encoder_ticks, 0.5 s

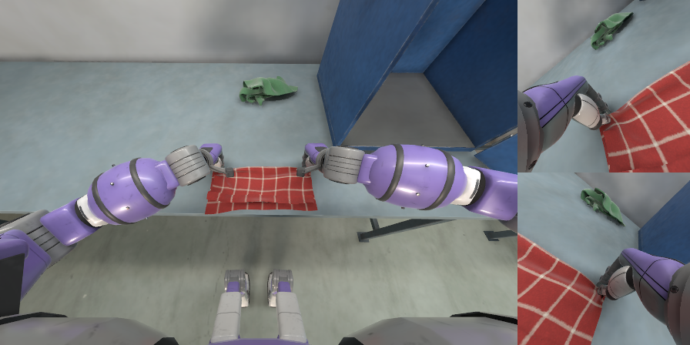R joints 69 55 -83 123 15 -69 80, 427 -160 816, 0 0 -100, 100 0 0, 0, tips 15 42 124, 21 51 126, 4 49 126, -12 47 121. L joints 47 44 -57 122 10 -78 64, 427 132 815, 0 0 -100, -100 -1 0, 0, tips 15 -39 124, 22 -51 125, 8 -51 125, -13 -47 122. Torso joints 454. Base. Head 0 62. Camera 140 0 1321, 47 0 -88, 0 -100 0
2836,2672,1101,3445,2224,1260,2963,0,15,42,124,21,51,126,4,49,126,-12,47,121,2580,2549,1403,3439,2164,1164,2782,0,15,-39,124,22,-51,125,8,-51,125,-13,-47,122,454,0,0,2048,2048,2754

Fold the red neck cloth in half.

2852,2692,1118,3494,2255,1223,2954,0,22,83,98,18,24,111,6,35,117,-12,47,121,2593,2561,1422,3487,2192,1118,2777,0,22,-80,99,19,-27,112,5,-38,118,-13,-47,122,454,0,0,2048,2048,2753
